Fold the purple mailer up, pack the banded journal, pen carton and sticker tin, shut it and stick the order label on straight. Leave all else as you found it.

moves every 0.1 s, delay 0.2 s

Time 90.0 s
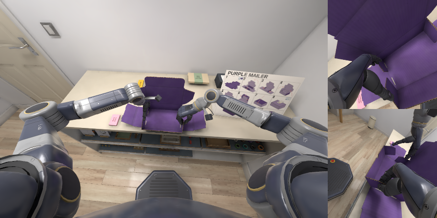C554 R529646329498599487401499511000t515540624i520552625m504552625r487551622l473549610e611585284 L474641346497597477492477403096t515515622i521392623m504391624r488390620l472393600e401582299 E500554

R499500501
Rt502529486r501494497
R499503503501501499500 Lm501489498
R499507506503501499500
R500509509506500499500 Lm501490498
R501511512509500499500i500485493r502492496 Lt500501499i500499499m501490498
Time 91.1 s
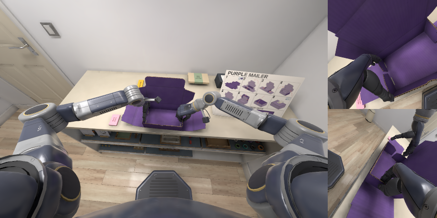C554 R529651337500600503401500512000t515540624i519552625m503552625r488549621l473549610e610587284 L474642346498598482492482402096t515516621i521390622m505388622r488389619l472392600e400583298 E500554

R500506503 L498520497510500499500
L499518498511500499500m499497500
L499516498511500499500m499502502
L499513499507500499500m499505503
L499509501m499508504e500502498
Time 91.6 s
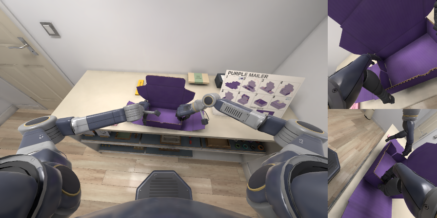C554 R529653339500600508401499512000t515540624i519552625m503552625r488549622l473549610e610587283 L474648345500600508492508401096t515519619i521387620m505375617r488386618l472389597e397590290 E500554

L499506502498500500500m499510504
Lm499512504
Lm499513504
Lm499514505
Rt501526488 Lm499516505
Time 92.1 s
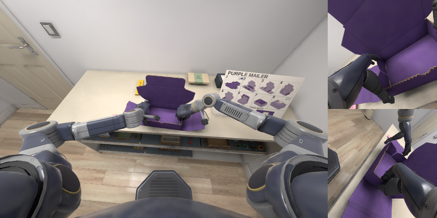C554 R529653339500600508401499512000t515540624i519552625m503552625r488549622l473549610e610588283 L474649346501599515492515402096t515519619i521387620m504377618r488386618l472389597e396593287 E500554

R502504500t500513495i501492497m501496498r500498499 Lm499517505
Rt500499500i500501500m500501500r500501500 Lm499518506
R502503500t500498500i500502500m500502500r500502500l500502500 Lm499520506
Rt500499500i499501500m499500500r500501500 L499507498m499521506
R501499500m500501500r500502500l500502500 Lm499522505
R501494500t500498500i499502500m500503500r500504500l500503500 Lm499523505
R501485500t500488500i500515501m500514500r500519501l500520501 Lm499523505
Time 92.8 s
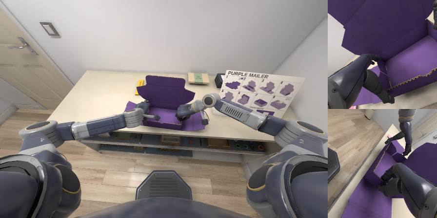C554 R529653338500600509401499511001t516538624i519554625m503554625r488550621l473550610e610587282 L474649346501599516492516402096t515519619i521387620m504380619r488386618l472389597e396593287 E500554

R500477499t500486500i502515499m500511499r500517501l500518500 Lm500524505
R503475499500501501500t500491500i502510500m500510500r500511500l500515500
R508477500500503503500m501504500r500503499l500505499e508493492 Lm500523505
R514483500499506506500i501499500e511499483
R521489501499509510500i501499500e512507473 Lt500499500m500522504
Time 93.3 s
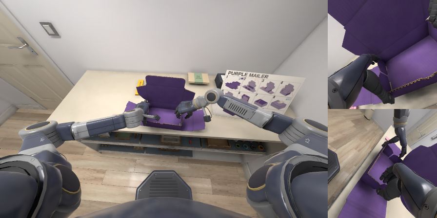C554 R530644338500600509401499512026t515526624i520568625m503565625r488567622l473568610e612584282 L474649346501599516492516402096t515520619i521387620m504384620r488386618l472389597e396593287 E500554

R527493502499510512500 Lm500522504
R530495502500511513500
R533497502500510513500
R537499502501508513500
R541500502503506513500e497520468 Lm501519504
